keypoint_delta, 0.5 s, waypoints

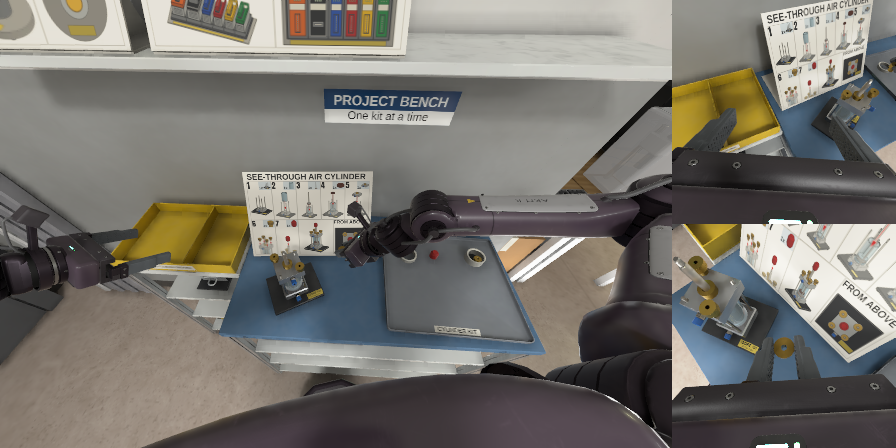R 20 513 345, -48 79 38, 61 0 79, 23. L -404 394 275, 42 57 70, 86 0 -51, 110. Base. Camera 703, 0 76 65, 100 0 0

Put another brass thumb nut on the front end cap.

R430493529495501466454501437 L500500500 B500500500
